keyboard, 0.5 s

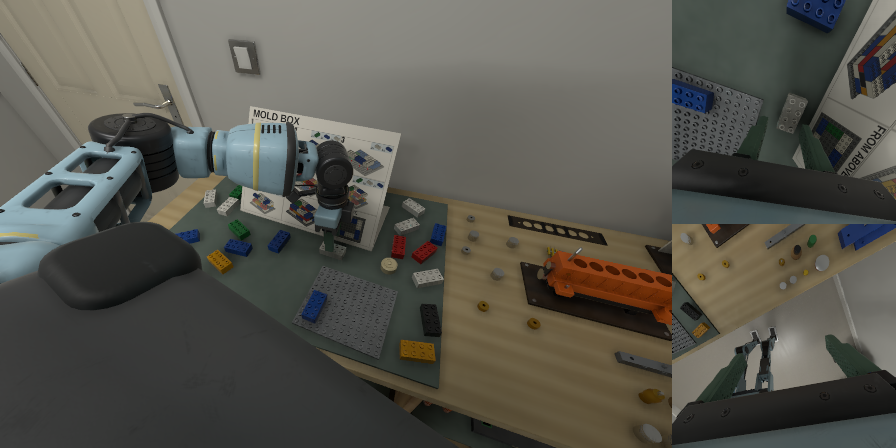R 445 234 -3, 0 100 0, 84 0 -54, 110. L -9 487 435, -1 100 -1, 26 1 96, 44. Base. Head 33 45. Camera 565, 0 71 71, 100 0 0

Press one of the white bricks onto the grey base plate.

L> d2 f6 w12 e6
